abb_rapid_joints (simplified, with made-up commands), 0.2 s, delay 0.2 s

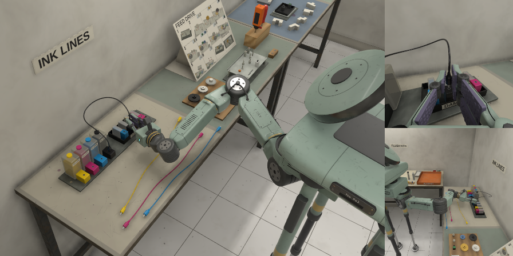R joints 25 106 -102 119 -160 96 109, 827 195 94, 98 -14 -16, -14 -99 1, 11. Torso joints 592. Base. Camera -79 922 1192, 45 -56 -70, -74 -67 6
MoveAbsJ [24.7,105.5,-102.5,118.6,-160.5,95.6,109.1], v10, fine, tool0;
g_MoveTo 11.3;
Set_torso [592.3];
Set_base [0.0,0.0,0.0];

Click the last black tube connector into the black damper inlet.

MoveAbsJ [23.7,107.3,-105.8,118.1,-160.0,94.4,112.4], v80, fine, tool0;
g_MoveTo 0.4;
Set_base [0.1,0.0,0.0];
